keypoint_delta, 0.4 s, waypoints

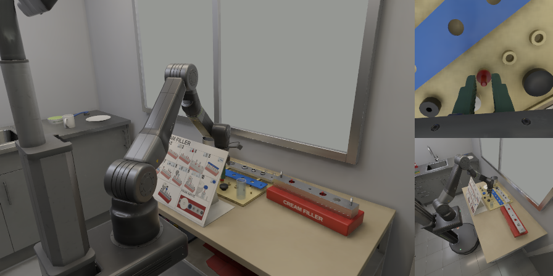R 58 620 1275, 0 100 0, 24 0 -97, 20. Base. Camera 665, -1 32 95, 100 2 0

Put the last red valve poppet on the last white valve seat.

R500500500505500480495500519 B500500500
